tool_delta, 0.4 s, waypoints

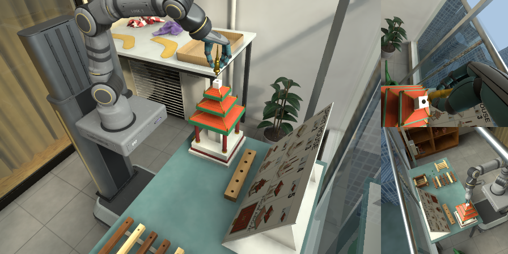R 54 351 688, -2 100 0, 97 2 24, 12, tips 13 25 104, 18 51 105, 4 49 105. Camera 708, -5 66 75, 100 8 0

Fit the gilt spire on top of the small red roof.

R501500512500500500488t501508498i499495499m500497499
